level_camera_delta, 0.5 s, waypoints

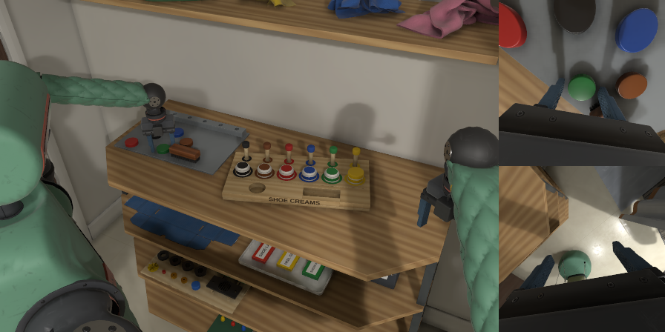R 355 693 647, 0 100 0, 55 0 -84, 110. L -360 951 1376, 0 100 0, 99 0 12, 63. Camera 1773, -3 61 79, 100 5 0

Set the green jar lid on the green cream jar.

R500500499500501500500 L500500500500500500479
